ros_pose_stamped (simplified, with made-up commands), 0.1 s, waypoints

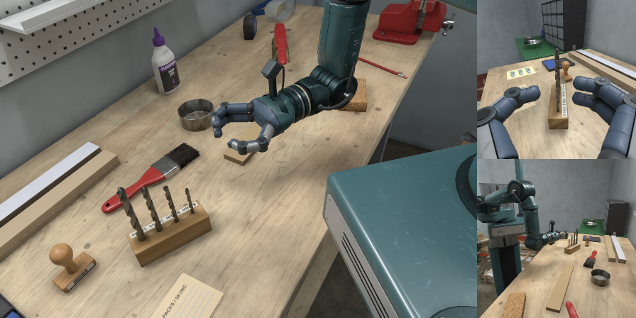R 310 283 163, -36 93 -1, 93 36 0, 32, tips 0 -23 108, 10 23 109, -10 22 109. Camera -100 314 494, 73 -10 -68, -20 -98 -8
pose: {position: {x: 0.3102, y: 0.2826, z: 0.1633}, orientation: {x: -0.403, y: -0.584, z: -0.398, w: 0.581}}
gripper: {position: 0.0316}
thumb: {thumb_x: 0.0000, thumb_y: -0.0235, thumb_z: 0.1082}
index: {index_x: 0.0097, index_y: 0.0225, index_z: 0.1091}
middle: {middle_x: -0.0097, middle_y: 0.0225, middle_z: 0.1091}

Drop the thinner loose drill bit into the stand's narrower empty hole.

pose: {position: {x: 0.3103, y: 0.2802, z: 0.1673}, orientation: {x: -0.402, y: -0.585, z: -0.397, w: 0.583}}
gripper: {position: 0.0319}
thumb: {thumb_x: 0.0000, thumb_y: -0.0234, thumb_z: 0.1082}
index: {index_x: 0.0097, index_y: 0.0226, index_z: 0.1090}
middle: {middle_x: -0.0097, middle_y: 0.0226, middle_z: 0.1090}
